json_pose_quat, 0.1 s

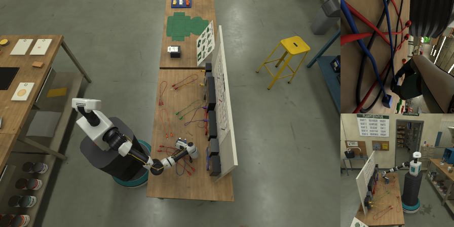R 406 -401 14, 56 52 -64, -68 73 1, 3, tips 15 33 124, 16 59 125, 7 44 66, -10 40 58, -21 40 53. Base. Camera 8 -759 1562, 31 35 -88, 68 -73 -5
{"arm": {"position": [0.406, -0.401, 0.014], "rotation": [0.391, -0.331, 0.844, 0.157], "gripper": 0.003, "thumb": [0.015, 0.033, 0.124], "index": [0.016, 0.059, 0.125], "middle": [0.007, 0.044, 0.066], "ring": [-0.010, 0.040, 0.058], "little": [-0.021, 0.040, 0.053]}, "base": [0.000, 0.000, 0.000]}

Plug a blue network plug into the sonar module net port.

{"arm": {"position": [0.406, -0.401, 0.015], "gripper": 0.000, "thumb": [0.020, 0.069, 0.107], "index": [0.023, 0.026, 0.107], "middle": [0.007, 0.044, 0.063], "ring": [-0.011, 0.042, 0.057], "little": [-0.021, 0.041, 0.051]}}
